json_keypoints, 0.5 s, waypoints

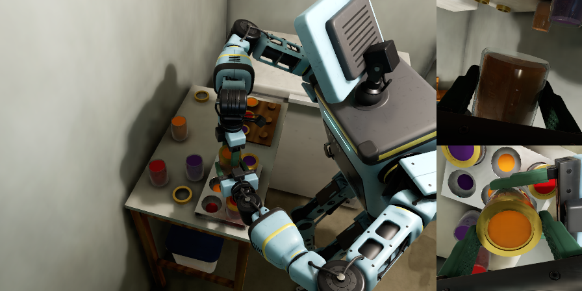R 464 -61 251, 1 0 -100, -8 100 0, 70. L 464 -66 192, 4 -98 -20, 100 4 -1, 68. Base. Camera 666 602 1054, -16 -65 -74, -97 23 1
{"right": {"points": [463.2, -61.1, 370.9, 467.7, -105.9, 251.0, 460.7, -16.6, 250.9]}, "left": {"points": [459.1, 51.4, 215.8, 507.9, -64.2, 191.6, 420.3, -68.0, 192.2]}, "base": [0.0, 0.0, 0.000]}

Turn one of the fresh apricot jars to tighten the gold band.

{"right": {"points": [463.2, -61.1, 371.5, 466.0, -100.2, 251.6, 462.6, -22.5, 251.4]}, "left": {"points": [456.2, 51.1, 216.8, 523.8, -62.3, 192.9, 404.3, -70.3, 193.2]}, "base": [0.0, -0.1, 0.000]}
